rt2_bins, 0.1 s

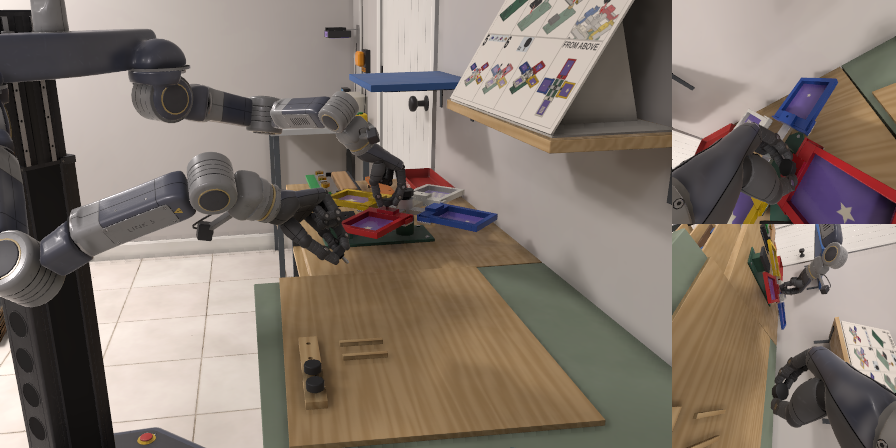R 630 34 158, 64 28 -71, -21 96 19, 18, tips 15 30 124, 24 62 126, 7 63 125, -10 43 56, -22 42 51. L 484 484 110, -1 0 -100, -53 -85 1, 18, tips 16 -29 124, 24 -63 125, 6 -62 125, -10 -40 59, -21 -39 54. Base. Camera 1159 -792 517, -51 80 -31, 85 53 -2

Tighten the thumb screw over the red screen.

0 128 128 128 128 128 128 245 128 128 128 128 128 128 128 128 128 128 128 128 128 128 128 128 128 128 128 128 90 246 128 128 128 128 128 128 128 128 128 128 128 128 128 128 128 128 128 128
